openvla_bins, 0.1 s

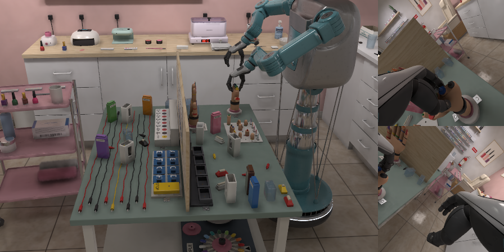R 268 -363 2308, -1 89 45, -100 2 -4, 58, tips 15 10 124, 21 83 125, 4 83 125. L 251 -201 2128, -4 90 44, 100 1 8, 24, tips 14 -25 124, 22 -64 125, 3 -65 125. Base. Camera 921, 0 -89 -45

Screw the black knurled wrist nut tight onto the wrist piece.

128 128 128 128 128 128 155 128 128 128 128 128 128 128 128 128 128 129 128 128 128 128 25 128 128 128 128 129 128 128 128 128 128 128 128
